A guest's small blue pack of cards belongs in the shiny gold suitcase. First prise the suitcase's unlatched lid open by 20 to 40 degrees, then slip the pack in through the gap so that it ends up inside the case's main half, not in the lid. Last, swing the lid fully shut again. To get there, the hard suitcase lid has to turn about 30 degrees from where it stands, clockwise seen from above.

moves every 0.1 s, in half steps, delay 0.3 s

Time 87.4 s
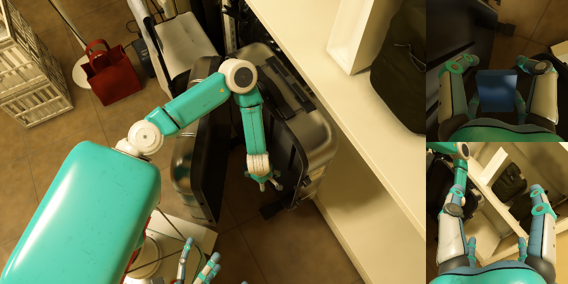C563 R480698273561507579579505438126t500427623i572500623m500572623r428500623e442756195 L513823368511598517491518402085t500547623i547500623m500449623r449500623e495714402

L506576510502520496500
L505552509502514496500
L502526505
L501508503501502498500
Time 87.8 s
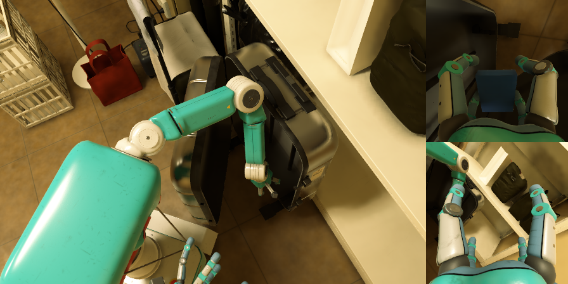C563 R480698273561507579579505438126t500427623i572500623m500572623r428500623e441756195 L515843371517597517475521406085t500547623i547500623m500449623r449500623e498728396

L500500500
hold
hold
L498502504498502499500
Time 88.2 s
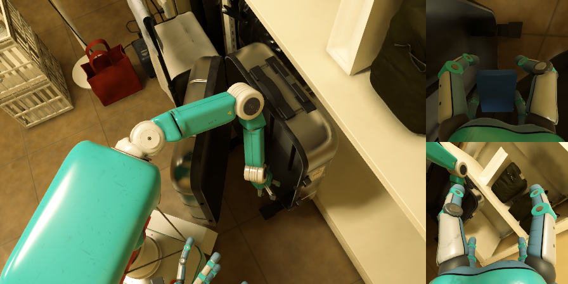C563 R480698273561507579579505438126t500427623i572500623m500572623r428500623e441756195 L515847371519597517472522407085t500547623i547500623m500449623r449500623e498731395

L498512508494506499500
L500526513489510499500
L502536519486512497500
L501542525483514498500
L503544530483514498500
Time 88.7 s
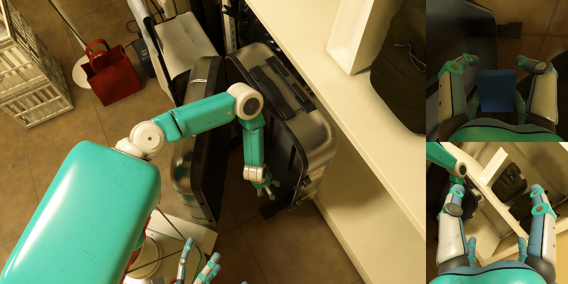C563 R480698273561507579579505438126t500427623i572500623m500572623r428500623e441756195 L515849372520597514469519407085t500547623i547500623m500449623r449500623e497733397

L507544535485514499500e471538524
L510540538487512500500e472538522
L515534543488506501500e480532508
L521530544490502502500e496526489
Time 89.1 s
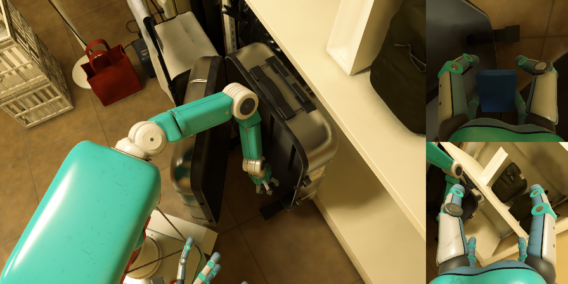C563 R480698273561507579579505438126t500427623i572500623m500572623r428500623e441756195 L516859377522598500460509409085t500547623i547500623m500449623r449500623e492740401

L526524546492500503500
L529516545494498504500
L534508545498494504500
L535502546501492503500
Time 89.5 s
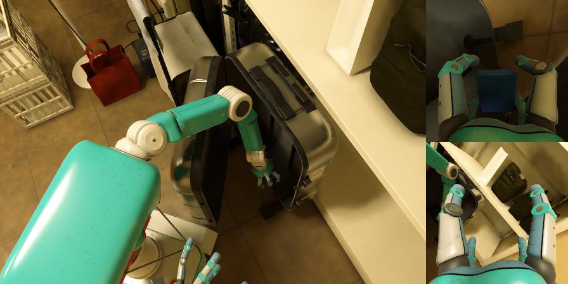C563 R480698273561507579579505438126t500427623i572500623m500572623r428500623e441756195 L520867387520598491456501410085t500547623i547500623m500449623r449500623e491746399

L534498544503490504500e506520465
L528496538503490504500
L518496527503492504500
L512496517
